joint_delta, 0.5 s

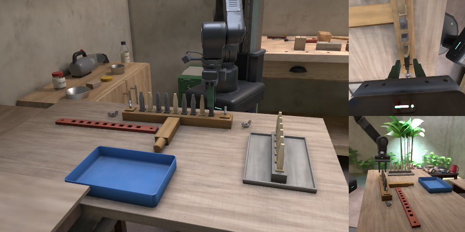R joints -38 24 112 0 44 -78, 372 159 88, 0 0 -100, -90 -43 0, 34. Torso joints 462. Base. Camera 1161 692 469, -68 -61 -41, -65 76 -4

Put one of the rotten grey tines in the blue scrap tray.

R501536514500448500500 B500500500
